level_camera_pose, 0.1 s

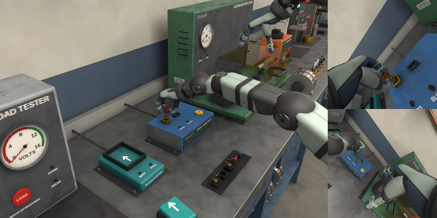R 290 246 860, 0 100 0, -78 0 63, 81, tips 13 -10 103, 18 89 104, 3 90 105, -11 90 102. L 2 474 871, -23 96 16, 75 28 -60, 19, tips 13 -23 104, 18 -55 105, 4 -55 105, -10 -49 102. Camera 1499, -1 48 88, 100 2 0
R572561465500600500422500563081t500500500i500500500m500500500r500500500 L501619468477596516575528440019t500500500i500500500m500500500r500500500

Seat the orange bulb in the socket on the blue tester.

L500620468477596516575528440004t501495499i500502499m500501499
